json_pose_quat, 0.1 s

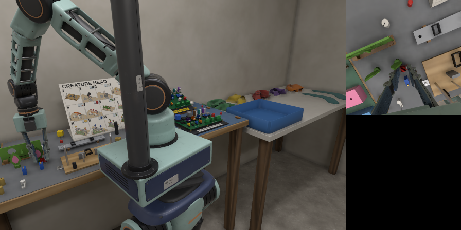R 448 255 35, 0 0 -100, -29 -96 0, 28. Base. Camera -460 376 448, 69 -65 -33, -69 -72 -3
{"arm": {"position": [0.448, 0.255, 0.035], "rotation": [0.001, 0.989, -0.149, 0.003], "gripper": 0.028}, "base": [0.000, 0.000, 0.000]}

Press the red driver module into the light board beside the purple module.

{"arm": {"position": [0.448, 0.256, 0.034], "rotation": [0.000, 0.989, -0.148, 0.002], "gripper": 0.000}}
